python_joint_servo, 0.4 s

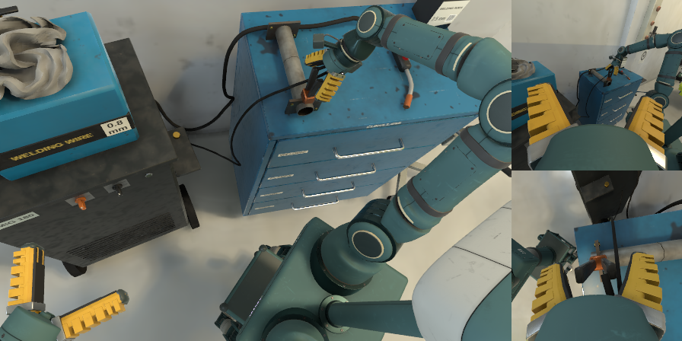R joints 13 -6 -25 115 10 56 89, 376 -417 1180, 32 32 -89, 71 -71 0, 76. L joints 2 0 -17 102 64 94 71, 439 213 1410, 14 -99 -7, -99 -14 -2, 87. Torso joints 158. Camera 275 157 1887, 11 -37 -92, -83 -55 12
right.servo_j([0.228, -0.113, -0.432, 2.007, 0.181, 0.982, 1.552])
right.gripper.move(0.076)
left.servo_j([0.033, -0.007, -0.294, 1.785, 1.125, 1.641, 1.241])
left.gripper.move(0.087)
torso.move(0.158)

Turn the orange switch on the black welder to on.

right.servo_j([0.234, -0.148, -0.428, 1.968, 0.158, 1.051, 1.570])
right.gripper.move(0.075)
left.servo_j([0.033, -0.008, -0.294, 1.786, 1.125, 1.642, 1.241])
